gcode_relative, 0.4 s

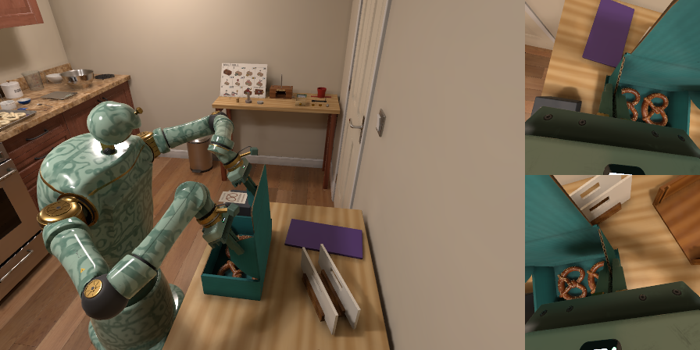R 588 -188 211, 55 2 -84, 3 -100 0, 3. L 586 90 217, 56 -2 -83, -3 -100 0, 3. Base. Camera 750 -792 842, -13 84 -53, 99 15 -1

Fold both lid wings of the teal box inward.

T1 G91 G1 X-32.3 Y4.6 Z-23.0 A-0.1 B0.7 C-6.0 S3.5
T2 G91 G1 X-31.8 Y-5.0 Z-23.7 A0.2 B0.3 C5.6 S3.6
